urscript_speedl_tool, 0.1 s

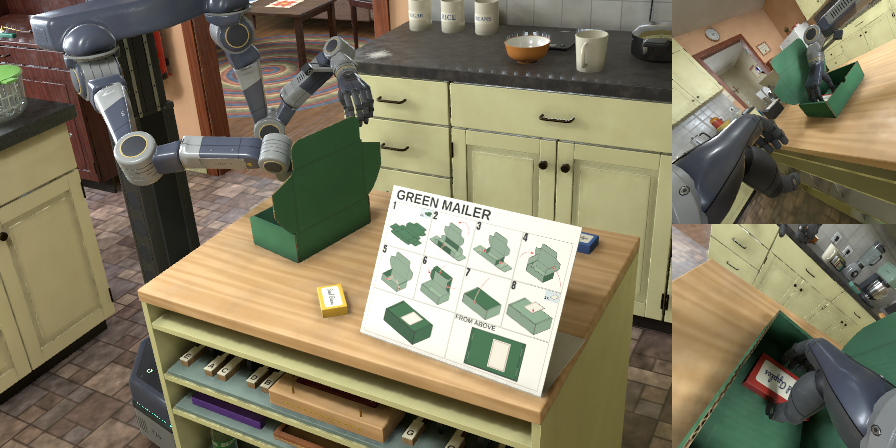R -118 856 1688, 2 100 0, 70 -1 71, 64, tips 15 8 124, 21 86 126, 4 86 125, -12 86 122, -27 88 109. L -25 753 2010, 8 91 -41, -19 42 89, 47, tips 15 -16 124, 21 -77 125, 4 -78 125, -13 -78 122, -27 -80 109. Base. Camera 885, -4 46 89, 100 9 0

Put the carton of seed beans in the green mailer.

speedl(in_tool([-0.002, -0.004, -0.054, 0.00, 0.00, 0.00]), a=5) # right
rq_move(85) # right
set_thumb([0.000, 0.000, 0.000]) # right
set_index([0.000, 0.000, 0.000]) # right
set_middle([0.000, 0.000, 0.000]) # right
set_ring([0.000, 0.000, 0.000]) # right
set_little([0.000, 0.000, 0.000]) # right
speedl(in_tool([0.000, 0.000, 0.000, 0.00, 0.00, 0.00]), a=5) # left
rq_move(130) # left
set_thumb([0.000, 0.000, 0.000]) # left
set_index([0.000, 0.000, 0.000]) # left
set_middle([0.000, 0.000, 0.000]) # left
set_ring([0.000, 0.000, 0.000]) # left
set_little([0.000, 0.000, 0.000]) # left
set_base([0.000, 0.000, 0.00])
